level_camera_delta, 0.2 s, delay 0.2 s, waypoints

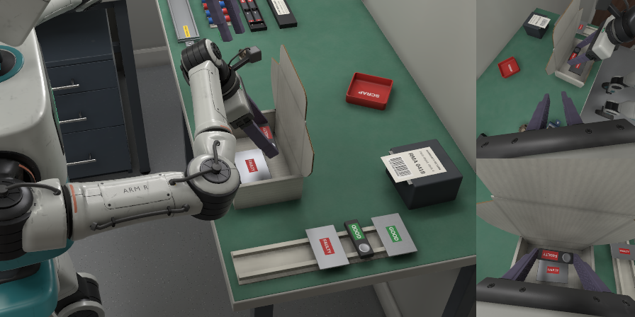R 55 965 1025, 49 86 10, 20 0 -98, 89. L -16 844 1236, 33 89 -30, -67 0 -74, 30. Base. Camera 1061, 0 71 70, 100 0 0

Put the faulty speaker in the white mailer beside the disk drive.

R521559505500500500481 L500500500 B500500500
